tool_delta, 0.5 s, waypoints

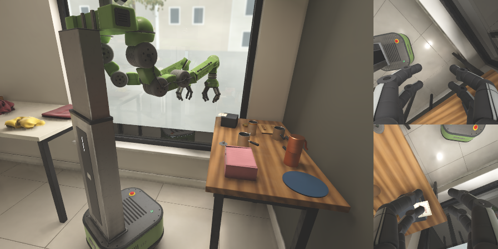R 178 308 1320, 0 100 0, -82 0 57, 46, tips 19 -31 146, 18 31 147, -18 31 146, -18 -31 147. L -10 329 1446, 1 100 0, 82 0 58, 50, tips 18 33 147, 18 -34 147, -18 -33 147, -18 33 147. Base. Camera 1308, 1 35 94, 100 -3 0

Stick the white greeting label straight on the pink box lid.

R500497501500500500501t500500500i500500500m500500500r500500500 L497501500500500500500t500500501i500500500m500500500r500500500 B500504512
